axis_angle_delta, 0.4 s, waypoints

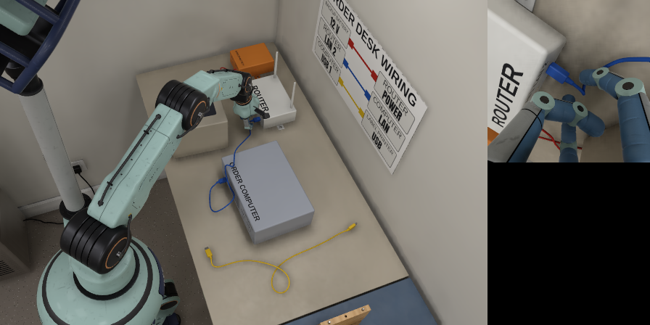R 538 461 40, 26 13 -96, -97 0 -26, 33, tips 0 28 101, 20 11 146, -20 11 146. Base. Camera 154 -513 1308, 19 52 -83, 94 -33 1

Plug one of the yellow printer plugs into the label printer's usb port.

position: -4.1 -6.2 11.6; rotation: -0.44 -0.82 -0.38 10.5; gripper: 3.2; thumb: 0.0 0.0 0.2; index: 0.0 0.0 0.0; middle: 0.0 0.0 -0.1
base: 0.0 0.0 0.0
